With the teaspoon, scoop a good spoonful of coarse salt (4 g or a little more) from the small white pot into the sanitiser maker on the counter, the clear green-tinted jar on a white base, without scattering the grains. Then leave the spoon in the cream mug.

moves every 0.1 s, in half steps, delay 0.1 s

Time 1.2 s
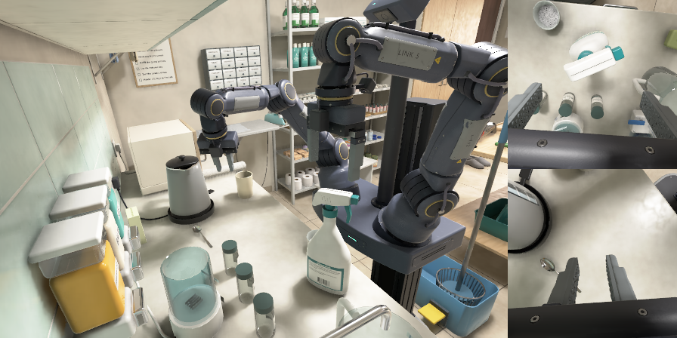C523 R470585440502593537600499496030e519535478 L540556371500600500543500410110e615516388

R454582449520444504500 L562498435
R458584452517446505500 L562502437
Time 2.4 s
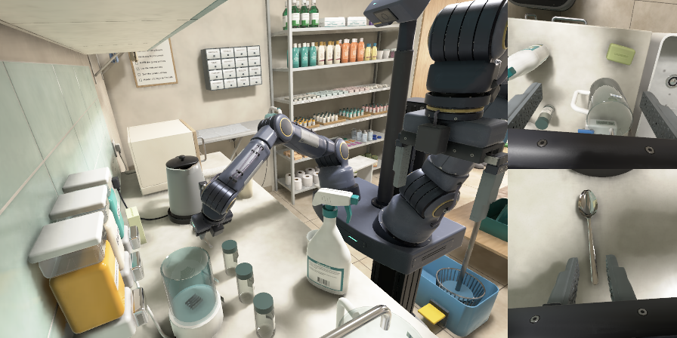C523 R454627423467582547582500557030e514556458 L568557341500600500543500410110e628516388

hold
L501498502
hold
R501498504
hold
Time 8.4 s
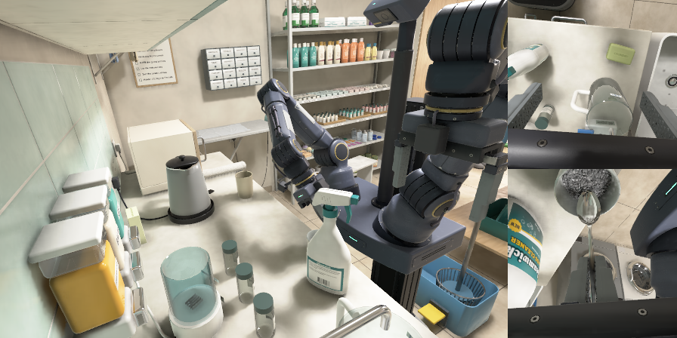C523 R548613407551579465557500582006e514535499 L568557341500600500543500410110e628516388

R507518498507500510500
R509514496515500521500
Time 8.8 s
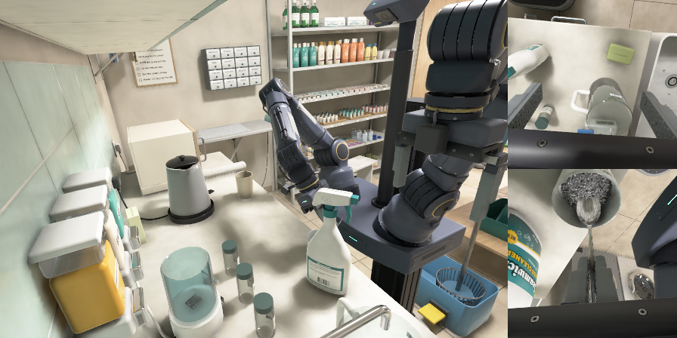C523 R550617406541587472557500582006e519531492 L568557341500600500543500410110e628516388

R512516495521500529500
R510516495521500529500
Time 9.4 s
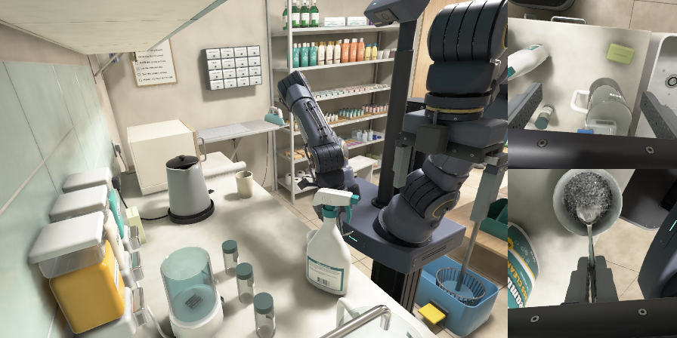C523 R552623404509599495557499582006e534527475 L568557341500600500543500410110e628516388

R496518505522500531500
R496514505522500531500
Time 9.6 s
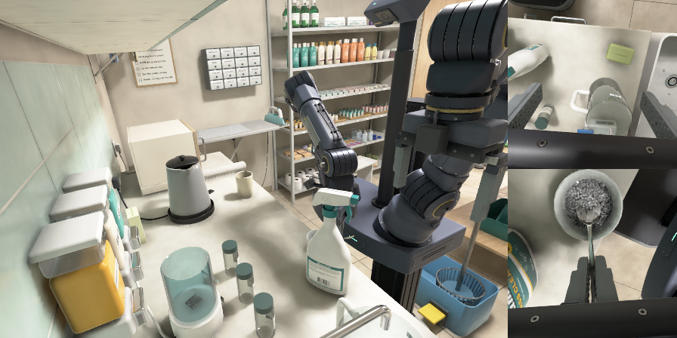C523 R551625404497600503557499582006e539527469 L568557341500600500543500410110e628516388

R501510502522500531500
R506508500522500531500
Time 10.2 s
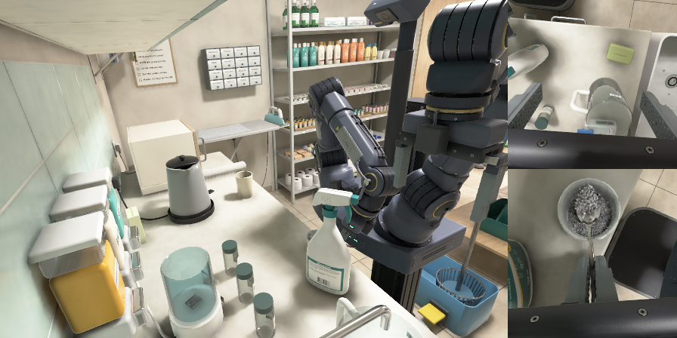C523 R552627404463589526558500582006e555532452 L568557341500600500543500410110e628516388

R504496501513500533500
R503498503510500532500
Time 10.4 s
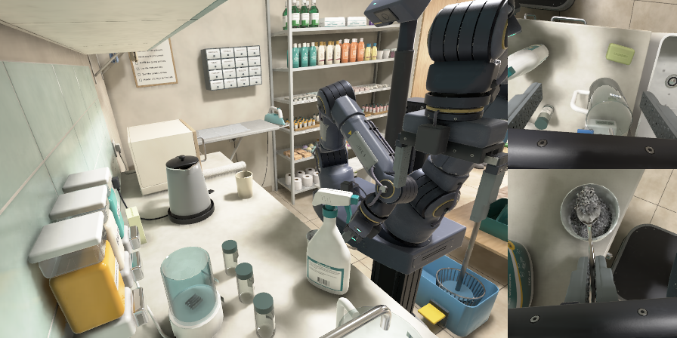C523 R553626403453583531558503582006e561535448 L568557341500600500543500410110e628516388

R501498504509500534500
R501496504510498532500
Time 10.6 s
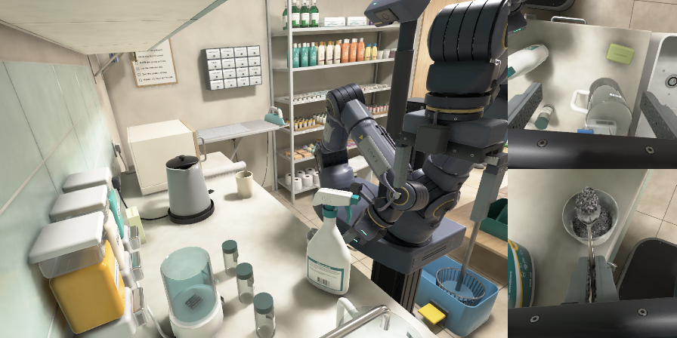C523 R553626404443575533557507582006e567537445 L568557341500600500543500410110e628516388

R499496504515498527500
R497496503521502523500
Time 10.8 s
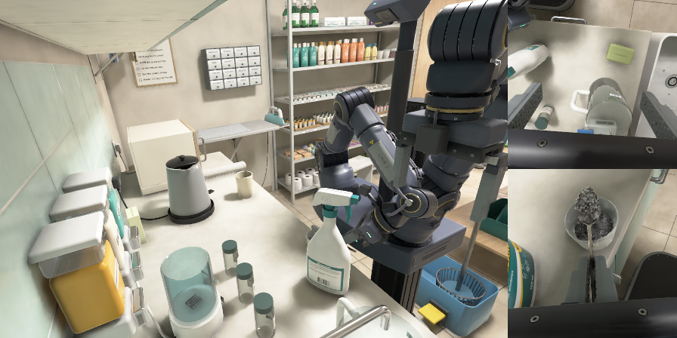C523 R553626404435566537555509583006e571540442 L568557341500600500543500410110e628516388

R497496503524504509500
R499494504526508497500
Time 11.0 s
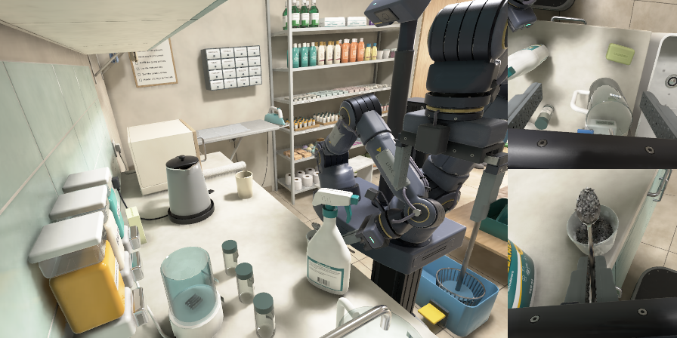C523 R552626404433560544557504582006e573544438 L568557341500600500543500410110e628516388

R499494504523508492500
R499496502517506490500
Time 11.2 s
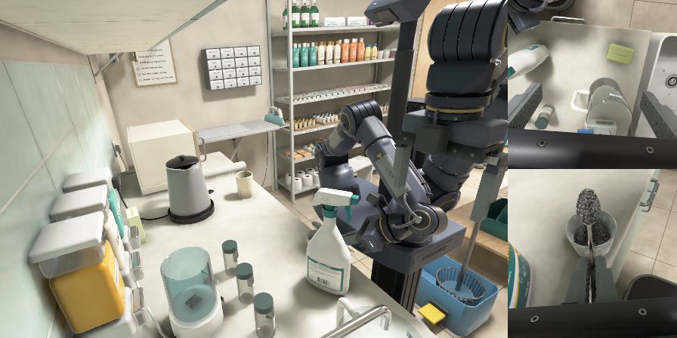C523 R552625404436557551559494580006e572547436 L568557341500600500543500410110e628516388

R501496502500500500500
R501494504487494509500
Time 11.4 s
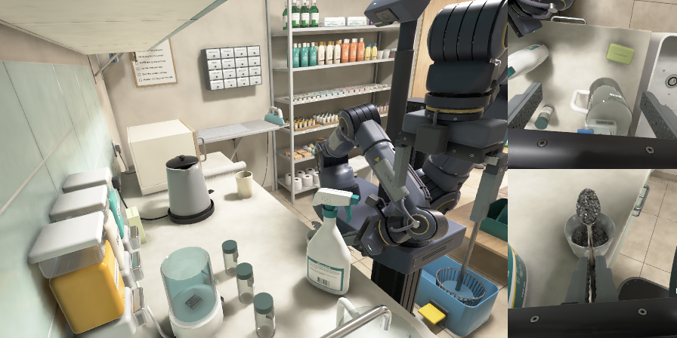C523 R552625404437557552560493580006e572548436 L568558341500600500543500410110e628516388

R501494504487494509500
R501498502
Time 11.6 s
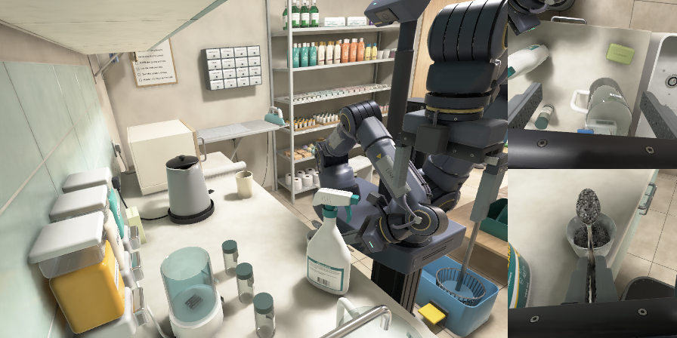C523 R552624404434557548558499582006e573545437 L568557341500600500543500410110e628516388

hold
hold
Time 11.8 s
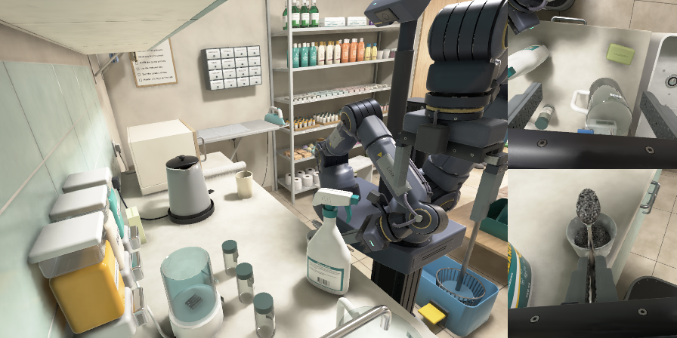C523 R552625404433558548558499582006e573545437 L568558341500600500543500410110e628516388

hold
hold
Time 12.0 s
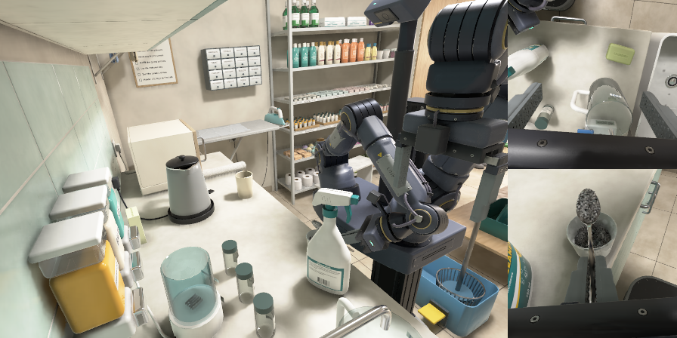C523 R552625404433558548558499582006e573545437 L568557341500600500543500410110e628516388

R498496506
R493490509
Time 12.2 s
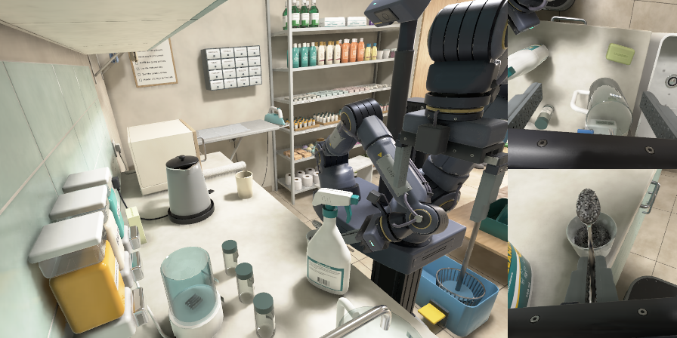C523 R552624404433558547558499582006e573545438 L568557341500600500543500410110e628516388

R490484514
R484480518
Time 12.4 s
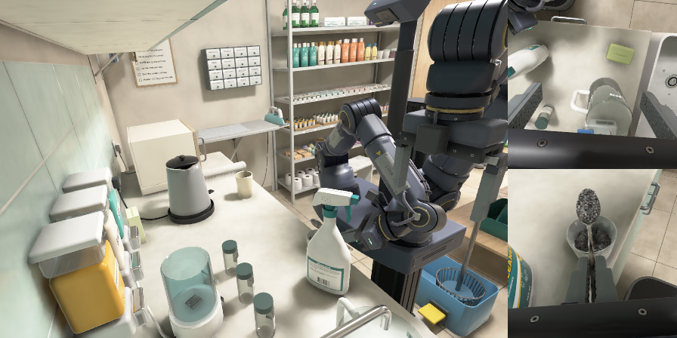C523 R551623405433558547558499582006e572543439 L568557341500600500543500410110e628516388

R476470524
R468460532500498500500
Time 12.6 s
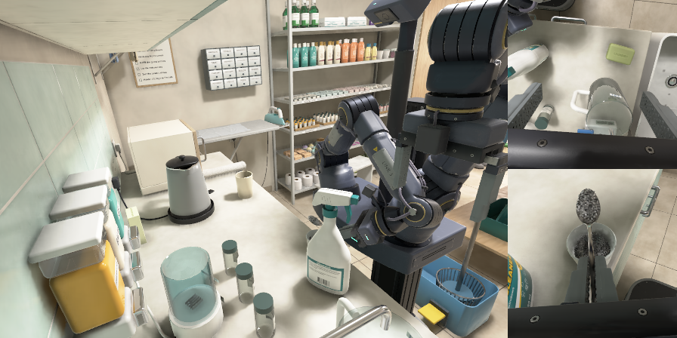C523 R548620407433558547558499582006e570541441 L568558341500600500543500410110e628516388

R455450539500494500500
R446442543501490498500
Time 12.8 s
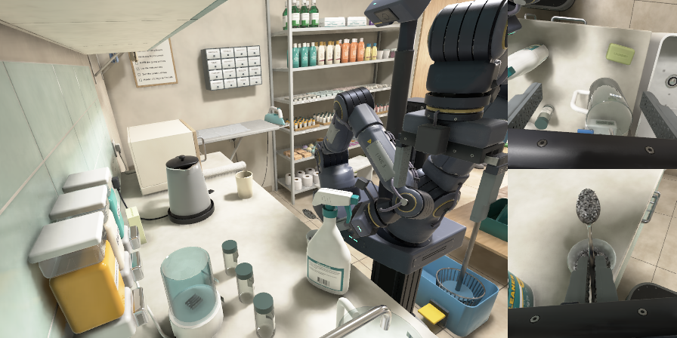C523 R543615411432558546556499583006e568535446 L568557341500600500543500410110e628516388

R436436542499488498500
R430432540499488498500
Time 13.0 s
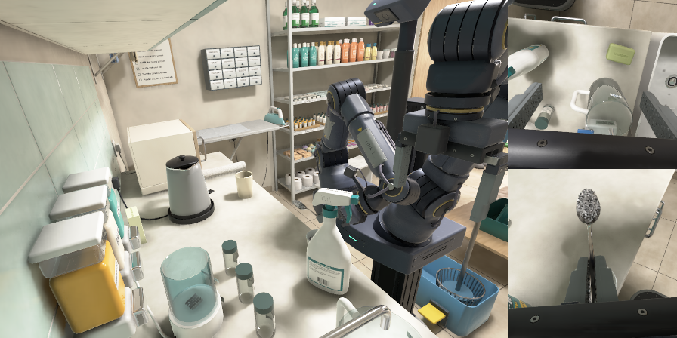C523 R536608416431559542552499586006e564529454 L568557341500600500543500410110e628516388

R425432537499486498500
R423436528499482498500
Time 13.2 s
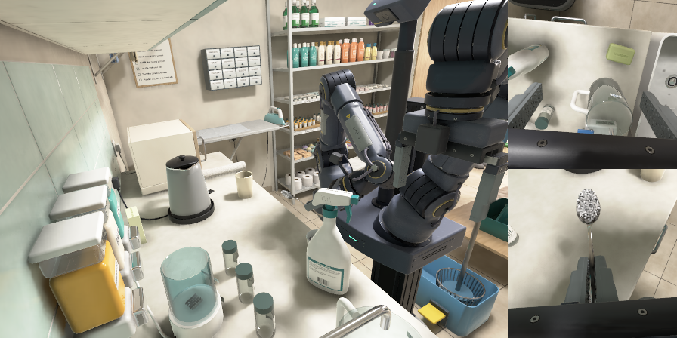C523 R528601419430560538547499588006e559524463 L568557341500600500543500410110e628516388

R417436520499480498500
R413438512499478498500
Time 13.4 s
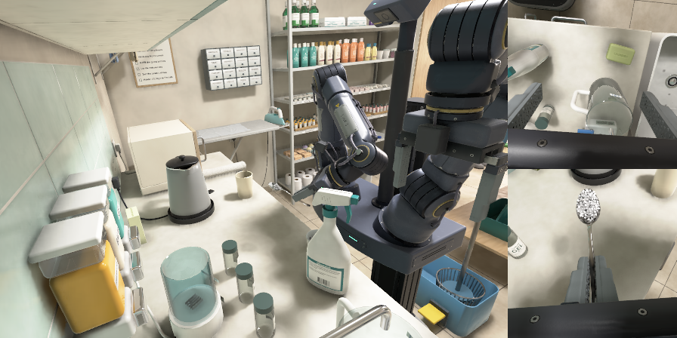C523 R519594421428561533540499591006e556520471 L568557341500600500543500410110e628516388

R412444502499474496500
R409446492497472495500
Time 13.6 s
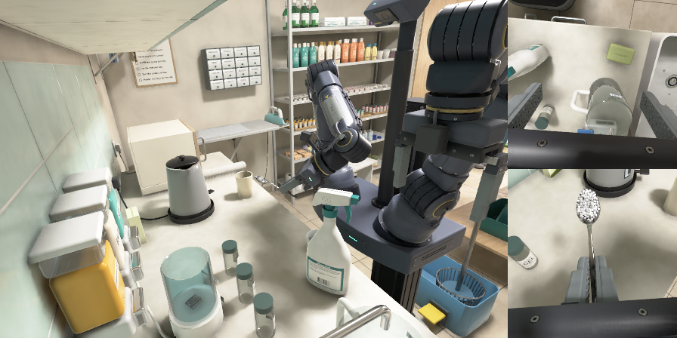C523 R509588422426563526532498595006e552518478 L568557341500600500543500410110e628516388

R411454483497472495500
R418462472497470495500
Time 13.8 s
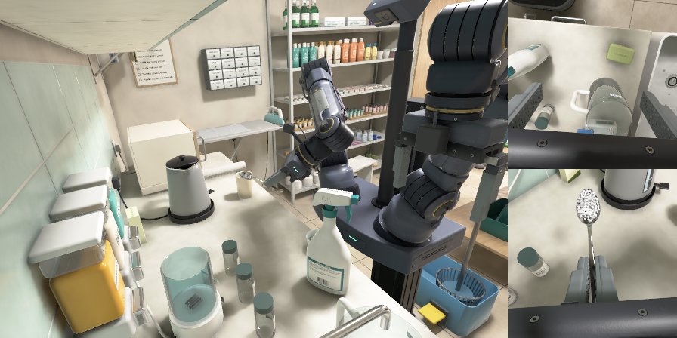C523 R499583420426565518522498598006e549518483 L568557341500600500543500410110e628516388

R424470459497470495500
R429476450499470496500
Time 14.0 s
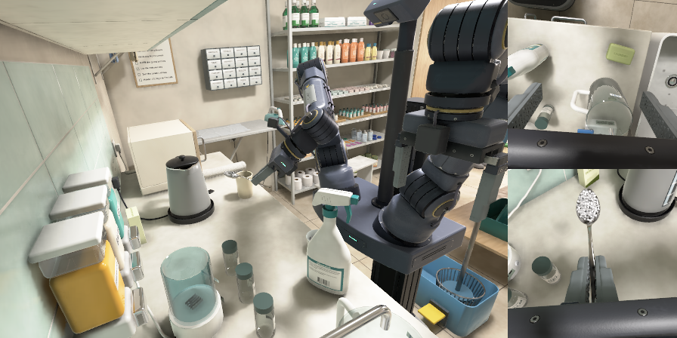C523 R490580415426566509510499599006e546518484 L568557341500600500543500410110e628516388

R436486442499470496500
R439492430500468494500
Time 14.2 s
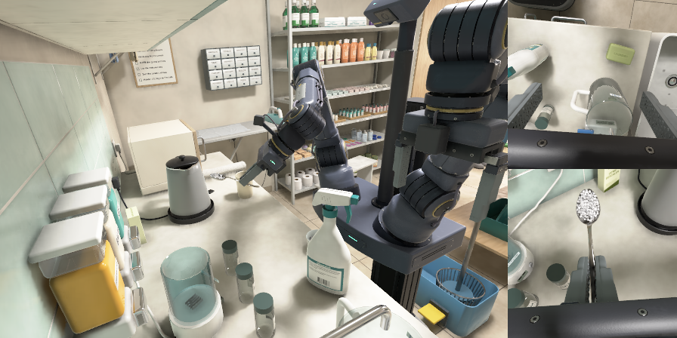C523 R483578409426568501499498600006e543520483 L568557341500600500543500410110e628516388

R449500417500468494500
R459508405499470496500
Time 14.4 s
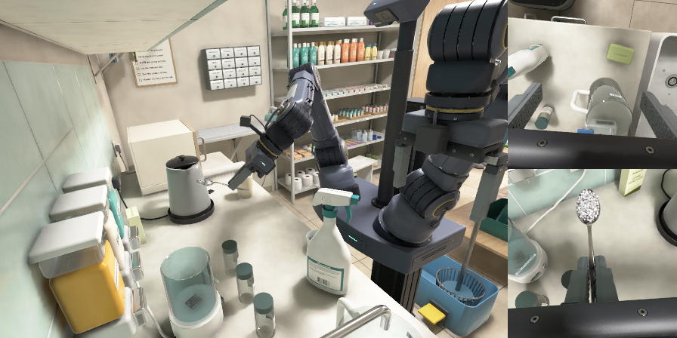C523 R477578400429570493487498599006e539523479 L568557341500600500543500410110e628516388

R473518399499474496500
R483526393499476496500
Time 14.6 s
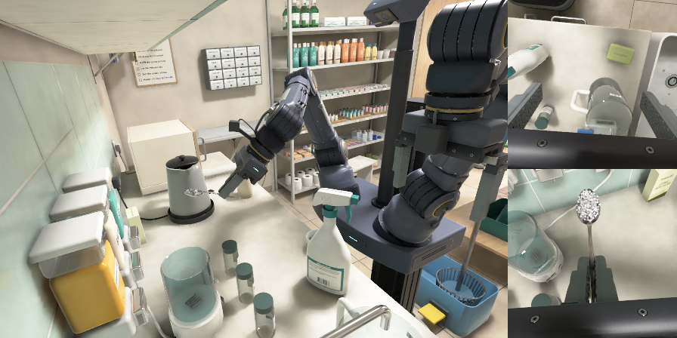C523 R473579389431571486478498597006e535527473 L568557341500600500543500410110e628516388

R496532397499480496500
R507534402499484496500
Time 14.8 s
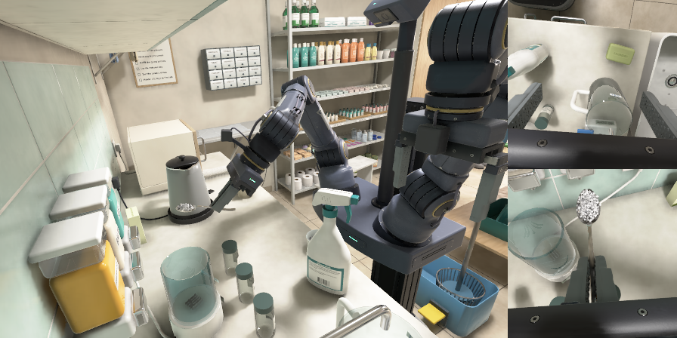C523 R472583378434572481471498596006e533533465 L568557341500600500543500410110e628516388

R516532417499488498500
R518528430498492499500
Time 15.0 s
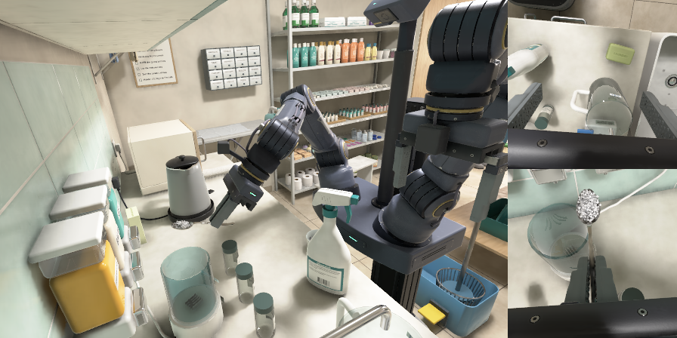C523 R473586369435573478466498594006e532538458 L568558341500600500543500410110e628516388

R517524447
R515518463498498499500
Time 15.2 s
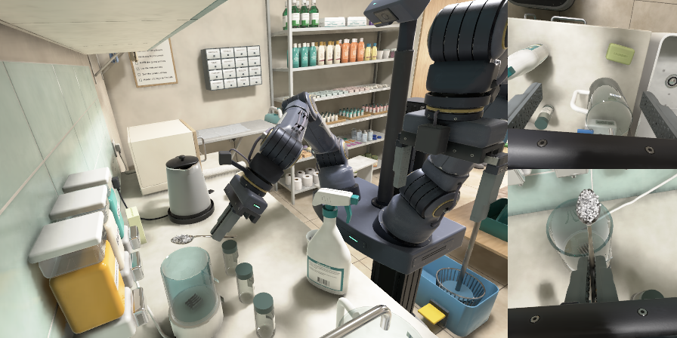C523 R475589363436573477465498594006e533543452 L568557341500600500543500410110e628516388

R510510478
R508504488500498500500
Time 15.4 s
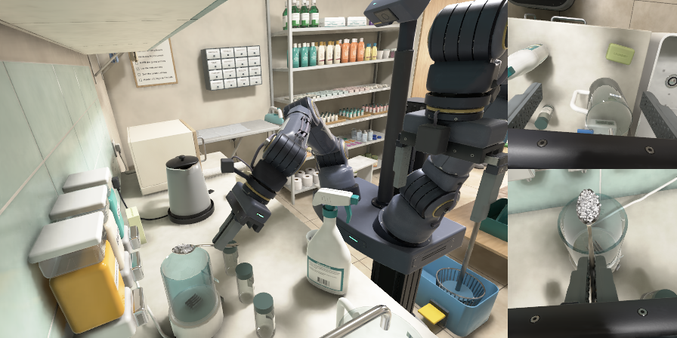C523 R476590360436573476464499593006e534545450 L568557341500600500543500410110e628516388

hold
R502500501
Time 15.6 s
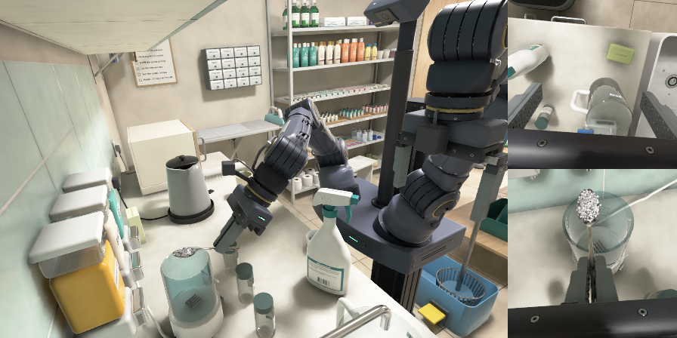C523 R476591359436573476464498593006e534545449 L568557341500600500543500410110e628516388

hold
hold
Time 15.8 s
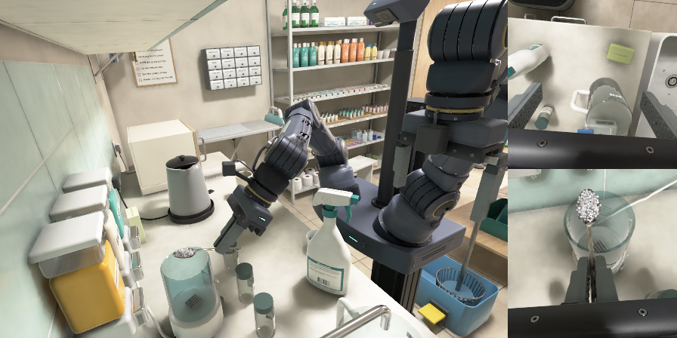C523 R476591359436573476464498593006e534545449 L568557341500600500543500410110e628516388

hold
R501498504491498495500
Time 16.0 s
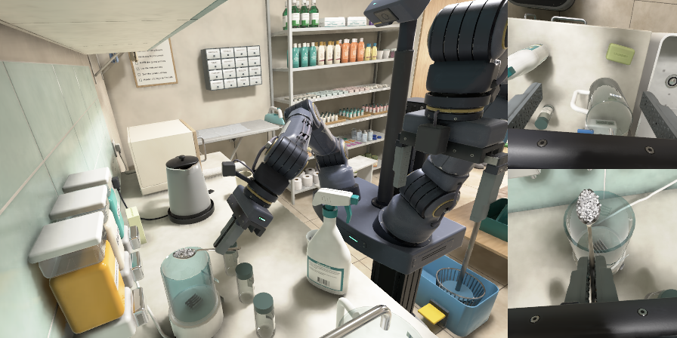C523 R476591359436573476464498593006e534545449 L568557341500600500543500410110e628516388

R501498504481498493500
R500496506473496486500
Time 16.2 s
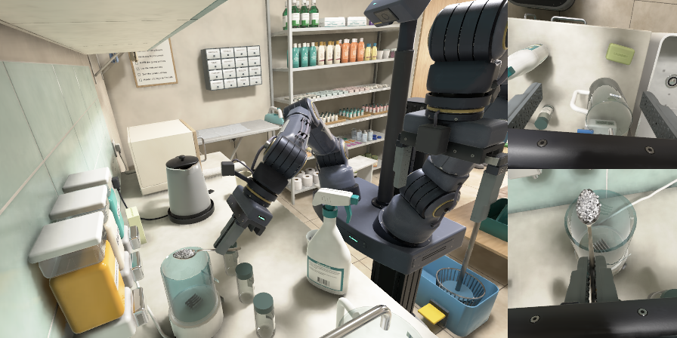C523 R476591359438573471463505593006e532543452 L568557341500600500543500410110e628516388

R503494505467494478500
R502492507459494469500
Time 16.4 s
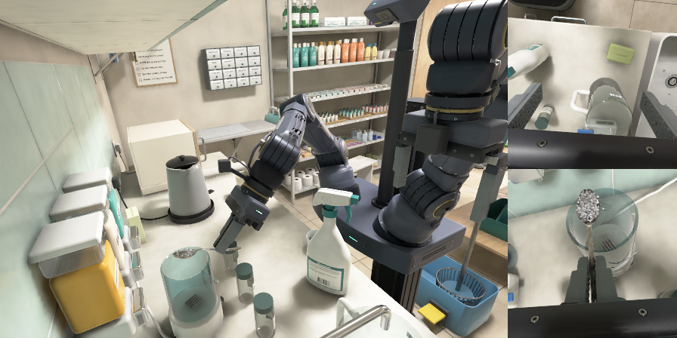C523 R476591359445574461462520590006e529540458 L568557341500600500543500410110e628516388

R503492505456496464500
R501492502457498461500
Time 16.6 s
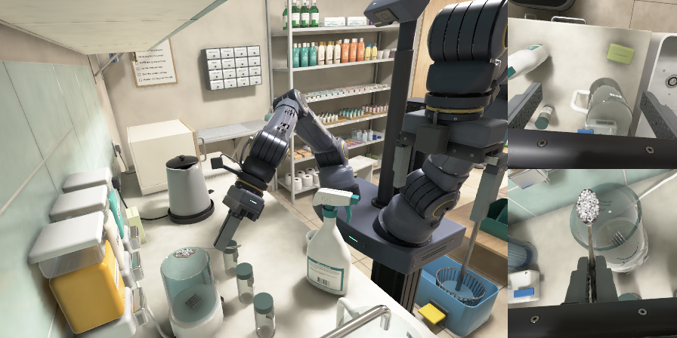C523 R476590360455573448465539585006e524538465 L568557341500600500543500410110e628516388

R502492501460500457500
R499492502462502458500
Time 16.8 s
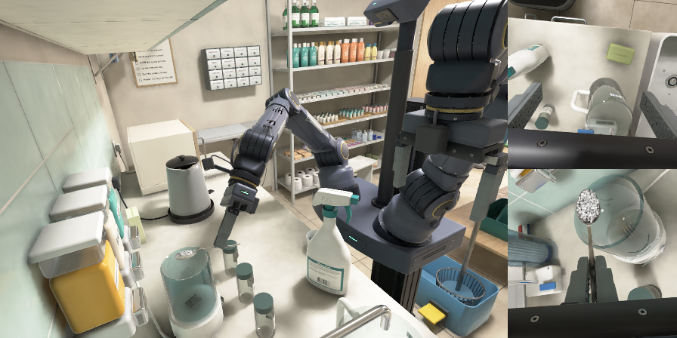C523 R476589359467570437473556578006e518540471 L568557341500600500543500410110e628516388

R499490502462504458500
R500490500463508456500
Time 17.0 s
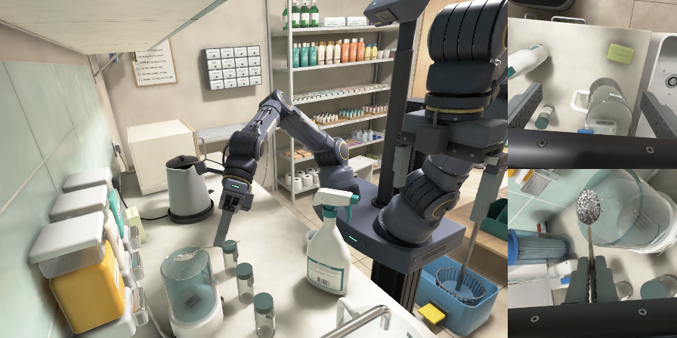C523 R476588359476565428484570569006e513542476 L568557341500600500543500410110e628516388

R498490499465510457500
R498490499464512458500
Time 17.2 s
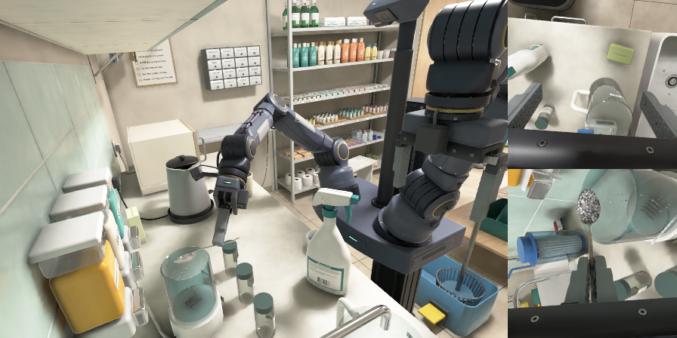C523 R476588359484559421500580560006e509545480 L568557341500600500543500410110e628516388

R498492499462514460500
R498492501462518460500
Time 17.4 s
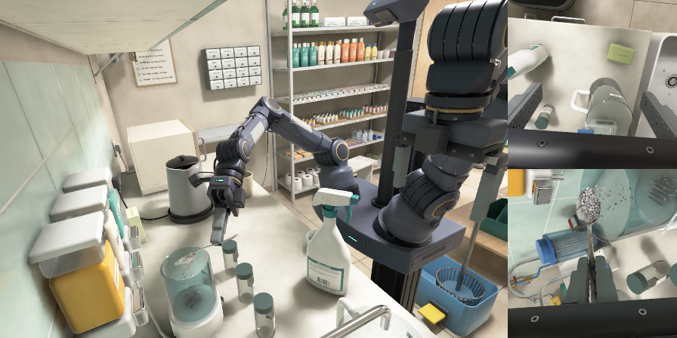C523 R476587359488549414516587547006e505548484 L568557341500600500543500410110e628516388

R498492501461520464500
R499494502459522469500
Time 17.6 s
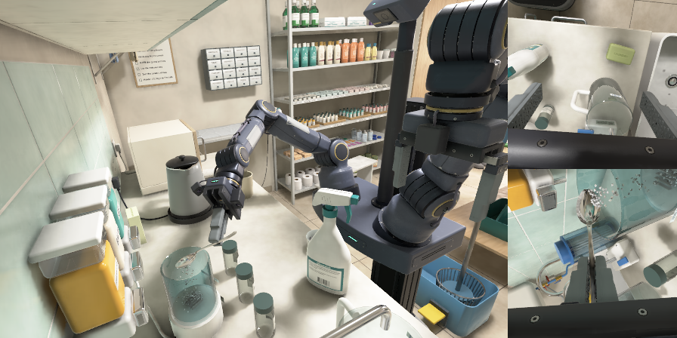C523 R475586359487538408531589532006e503550487 L568557341500600500543500410110e628516388

R499496502455524475500
R502498501454524478500
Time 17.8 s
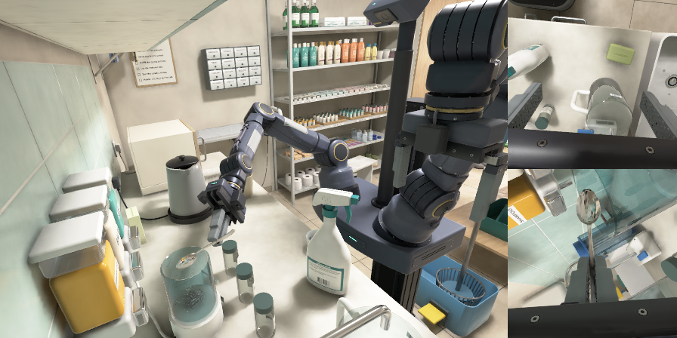C523 R475586359482524405542589515006e501553489 L568557341500600500543500410110e628516388

R504500501454524480500
R501500502459522484500
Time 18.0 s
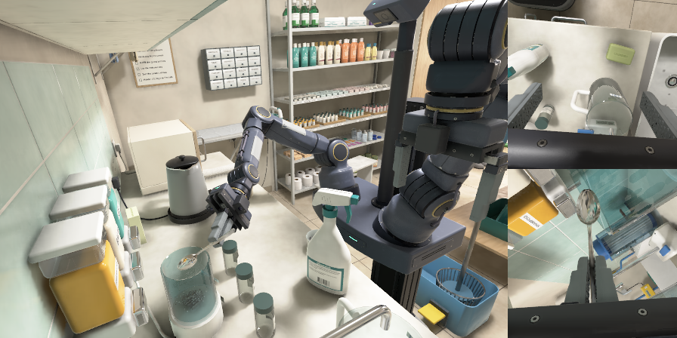C523 R475586359474510404550587495006e498557489 L568557341500600500543500410110e628516388

R501500502464520488500
R501498502475514493500
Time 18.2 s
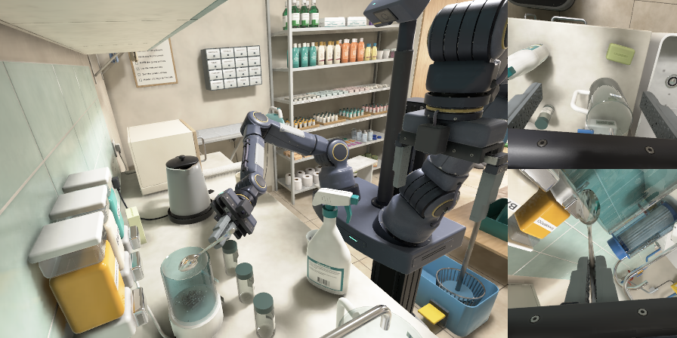C523 R475586359467498406553582480006e496561488 L568557341500600500543500410110e628516388

R503498503485508496500
R501498502492504498500
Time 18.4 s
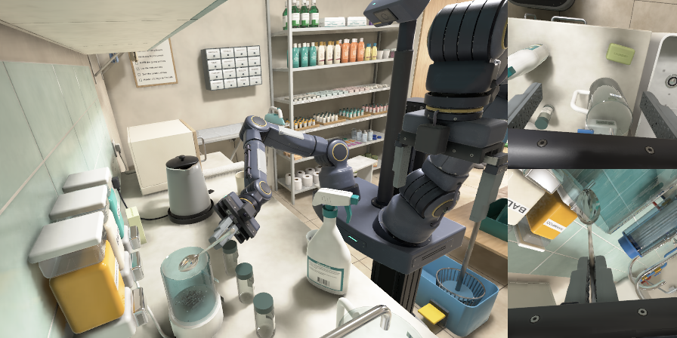C523 R475586359464493407554580473006e496563487 L568557341500600500543500410110e628516388

hold
hold
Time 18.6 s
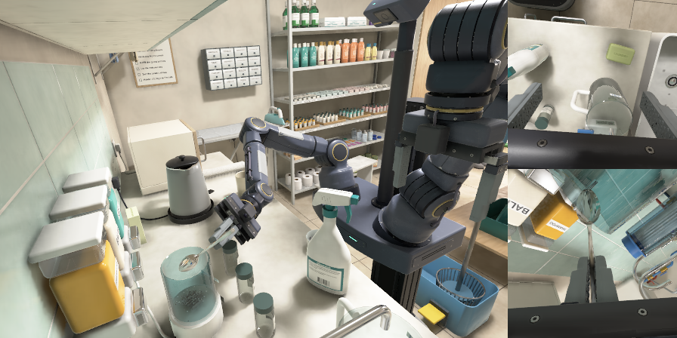C523 R475586359463492407554579472006e496564487 L568557341500600500543500410110e628516388

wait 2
R503482520502500499500
R503466538506502500500
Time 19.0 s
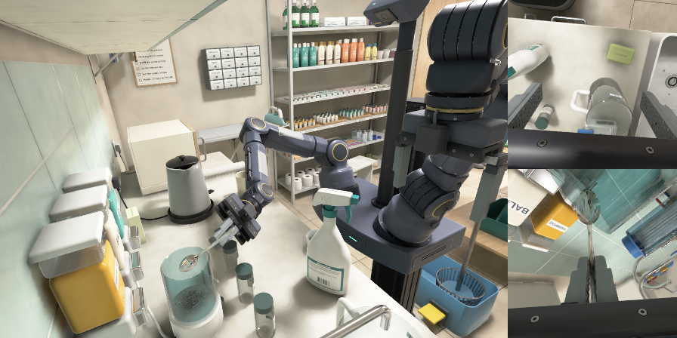C523 R475586359463493407554579472006e496562488 L568557341500600500543500410110e628516388

R506454560520504497500
R505452576531508494500
